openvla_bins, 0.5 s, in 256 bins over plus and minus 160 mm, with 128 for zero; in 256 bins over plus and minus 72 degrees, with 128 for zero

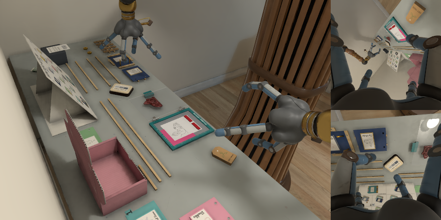R -172 -267 1270, -5 79 62, -27 58 -77, 82, tips 0 -51 179, 146 0 157, 0 50 179, -146 0 157. L 262 17 790, -46 -8 88, 24 95 22, 149, tips 0 84 179, 146 0 158, 0 -84 179, -143 0 160. Base. Camera 744, 3 -78 -62

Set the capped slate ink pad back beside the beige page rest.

147 89 135 128 128 128 106 128 128 128 128 128 128 128 128 128 128 128 128 128 128 128 128 128 128 195 128 128 128 128 128 128 128 128 128 128 128 128 128 128 128
